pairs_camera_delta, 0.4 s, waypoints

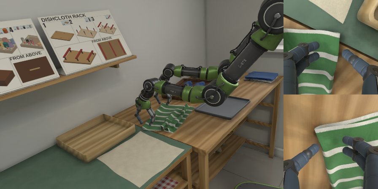R 150 52 1524, 16 93 33, 86 4 -51, 44, tips 0 -31 146, 12 30 147, -12 30 146. L 25 158 1288, 15 93 33, -90 0 43, 43, tips 0 31 146, 12 -30 146, -12 -29 146. Base. Camera 635, -12 -93 -35

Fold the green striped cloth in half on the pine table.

R: position x=-13 y=+13 z=+13 grip=+1 thumb thumb_x=+0 thumb_y=+0 thumb_z=+0 index index_x=+0 index_y=+0 index_z=+0 middle middle_x=+0 middle_y=+0 middle_z=+0 | L: position x=-9 y=+13 z=+10 rotation rx=-0.2 ry=+0.1 rz=-0.3 grip=+1 thumb thumb_x=+0 thumb_y=+0 thumb_z=+0 index index_x=+0 index_y=+0 index_z=+0 middle middle_x=+0 middle_y=+0 middle_z=+0 | base forward=+0 left=+0 turn_left=+0.0
